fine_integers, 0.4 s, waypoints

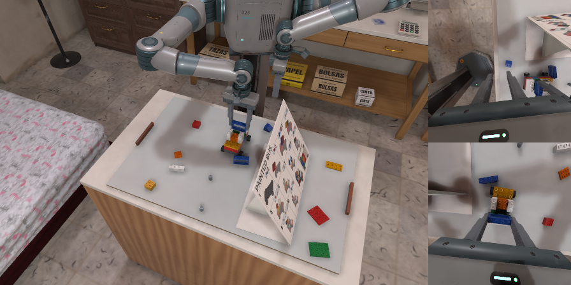R 542 -94 980, 0 0 -100, -39 -92 0, 63. L 425 63 1061, 0 0 -100, 96 -28 0, 41. Base. Camera 1431 -173 1876, -66 -2 -75, -1 100 -2
54177,-9397,97981,30742,-6328,16,6267,42455,6270,106056,25119,18847,40,4068,0,0,0

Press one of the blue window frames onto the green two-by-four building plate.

54237,-9485,96803,30738,-6328,12,5272,42465,6293,106047,25256,18669,53,4068,5,37,0
